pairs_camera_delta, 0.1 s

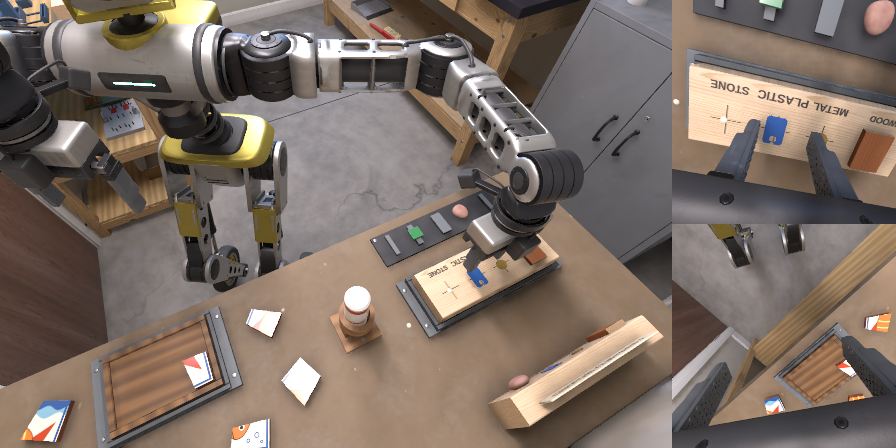R -332 -34 470, 1 55 84, 99 8 -7, 110. L 253 58 583, 2 55 84, 90 -37 23, 47. Base. Camera 613, -1 -55 -84

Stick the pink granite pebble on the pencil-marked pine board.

R: position x=+0 y=+0 z=+0 | L: position x=+4 y=-37 z=+24 rotation rx=+0.2 ry=-0.1 rz=+0.0
